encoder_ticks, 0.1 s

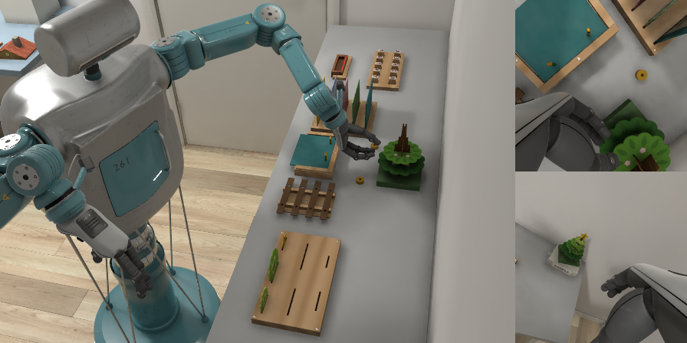R joints 104 63 -57 106 78 -98 38, 496 -334 391, 0 0 -100, 100 0 0, 96, tips 15 -12 123, 21 106 124, 4 106 125. L joints 104 71 -118 101 53 -55 -108, 550 492 107, 84 40 -36, 34 11 93, 22, tips 15 -28 124, 21 -66 125, 5 -66 125. Torso joints 287. Base. Camera 1097 -653 1133, -49 57 -66, 80 59 -8
3232,2768,1402,3259,2941,930,2485,96,15,-12,123,21,106,124,4,106,125,3227,2856,704,3202,2653,1427,814,22,15,-28,124,21,-66,125,5,-66,125,287,0,0,2048

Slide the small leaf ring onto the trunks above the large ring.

3231,2768,1402,3258,2940,930,2484,96,15,-12,123,21,106,124,4,106,125,3230,2868,756,3308,2650,1371,1026,23,15,-28,124,21,-65,125,5,-66,125,287,0,0,2048
